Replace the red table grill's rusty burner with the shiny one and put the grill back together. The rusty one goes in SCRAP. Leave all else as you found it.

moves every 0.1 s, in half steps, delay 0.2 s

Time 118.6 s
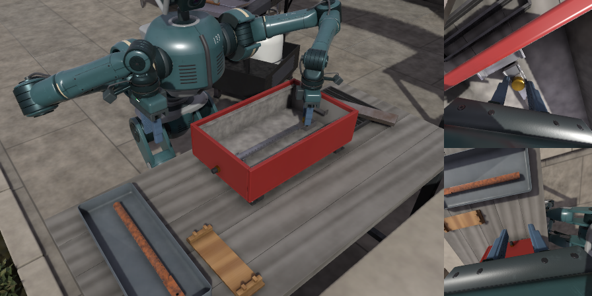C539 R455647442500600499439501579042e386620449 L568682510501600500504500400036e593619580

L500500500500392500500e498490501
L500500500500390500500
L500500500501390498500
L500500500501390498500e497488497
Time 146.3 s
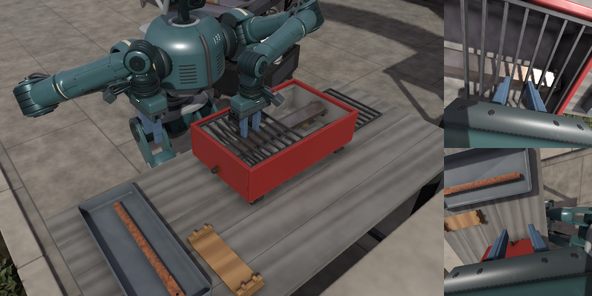C539 R455647442500600499439501579042e386620449 L518665471500600500421500439036e563603531

L499500502
L503484503
L508464507
L530456526
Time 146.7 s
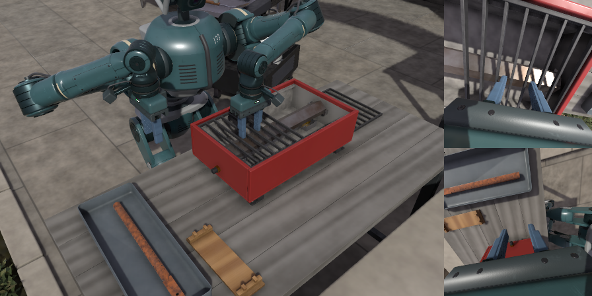C539 R455647442500600499439501579042e386620449 L518665471500600500421500439046e563603531

L556460548499500498500
L575468564497500497500
L579476570e557490588
L581484570499500498500e552496591
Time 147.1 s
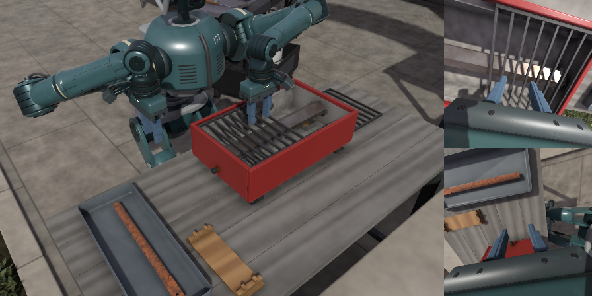C539 R455647442500600499439501579042e386620449 L529656480501600498421500439046e572599543

L581494570499500498500e549506592
L581498570499500498500
L581500570497500497500
L581500570
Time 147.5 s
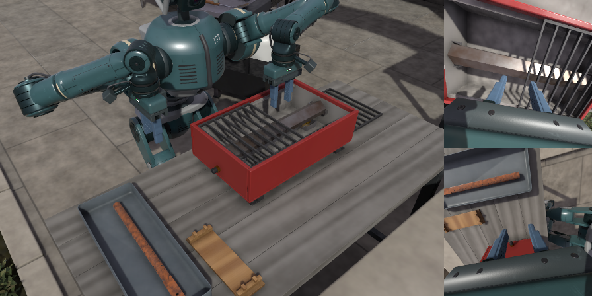C539 R455647442500600499439501579042e386620449 L547653496503600496421500439046e583600563

L581500572499500498500e525528597
L582500573499500498500e517528597
L581500570499500498500e512534591
L581500570499500498500e508542590
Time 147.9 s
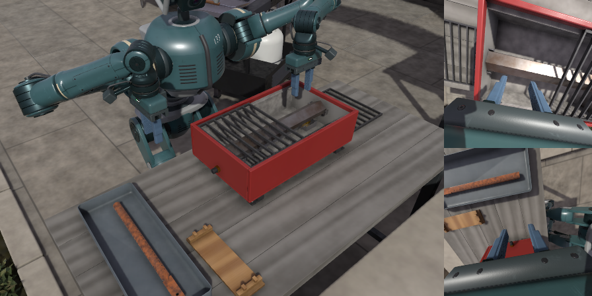C539 R455647442500600500439501579042e386621449 L565653511504600494421500439046e589607585

L583500571497500497500e500542590
L581500570
L581500572499500498500
L581504570499498498500
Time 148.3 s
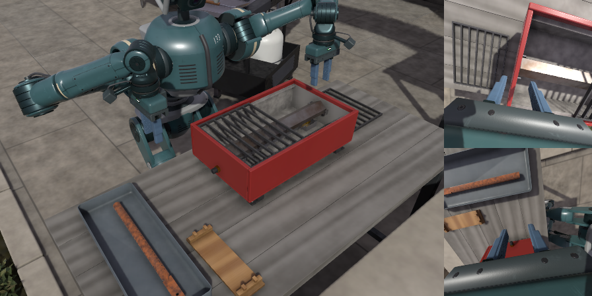C539 R455647442500600499439501579042e386620449 L580653525506599491421499439046e590613599

L582510568497498495500
L575530564497500495500
L566552558497500497500
L549574544497500497500
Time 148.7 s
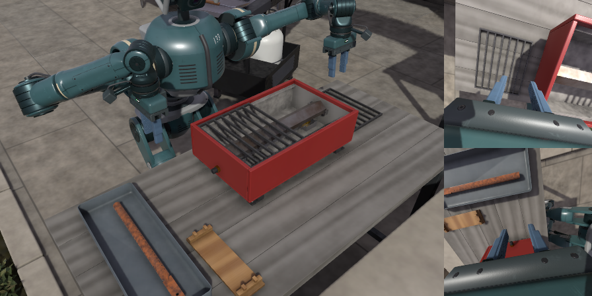C539 R455647442500600499439501579042e386620449 L600656541508599489421500439046e586627618

L529588528497500495500
L513578512
L505558504
L500532500
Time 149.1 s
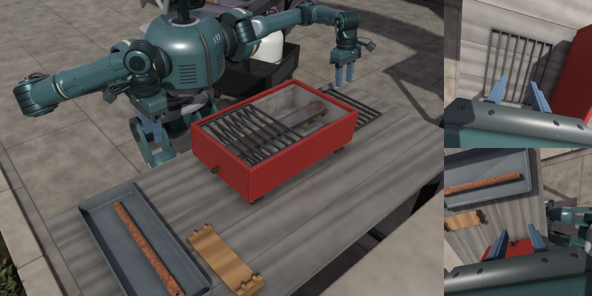C539 R455647442500600499439501579042e386620449 L607673548510599487421500439046e582635626

hold
L501500498498500499500
hold
hold
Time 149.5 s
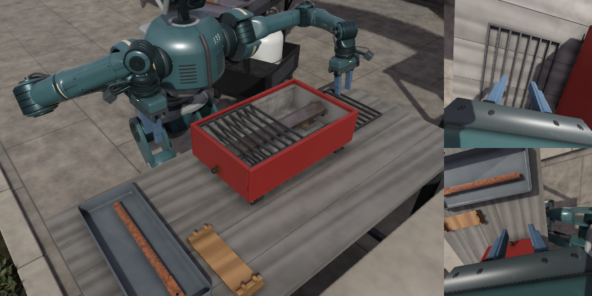C539 R455647442500600499439501579042e386620449 L607677548510599487421500439046e582635627

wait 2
L498518501505500504500
L497538503512500508500
L496556505516500511500
L496564505517500513500
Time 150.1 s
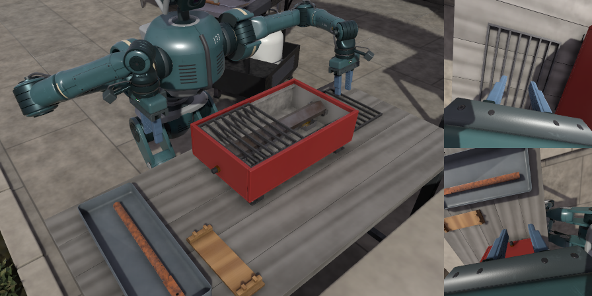C539 R455647442500600499439501579042e386620449 L607679548510599487421500439046e582635626

L497560503514500510500
L499550502507500506500
L499538502
L499528502502500501500
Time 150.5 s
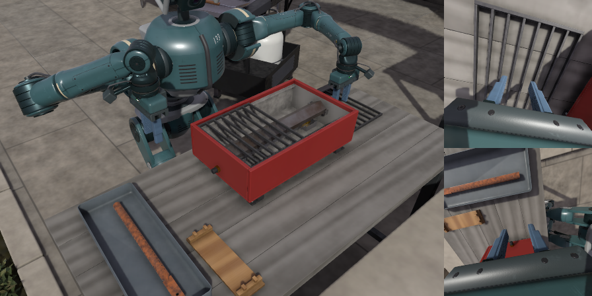C539 R455647442500600499439501579042e386620449 L607693549500600500421500439046e585634621

L499516502
hold
L500500500
hold
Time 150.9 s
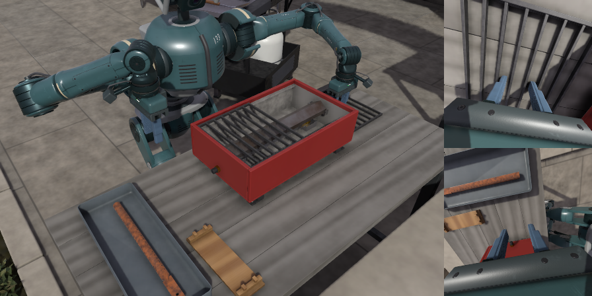C539 R455647442500600499439501579042e386620449 L607698549500600501421500439046e585635620

L500500500498500499460
L500500500498500499460
L500500500500500500460
L500500500500500500462
